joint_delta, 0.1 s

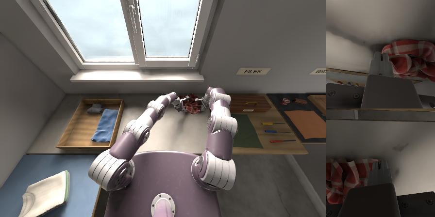R joints 18 77 12 42 0 49 60, 576 -361 833, 0 0 -100, -98 -20 0, 2. L joints -28 94 -4 37 42 45 89, 555 -191 838, 0 -54 -84, 100 0 0, 2. Torso joints 782. Base. Head 0 55. Camera 17 -2 1647, 57 0 -82, 0 -100 0

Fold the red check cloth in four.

R497463519533500486508498 L491435525574472458512498 B500500500
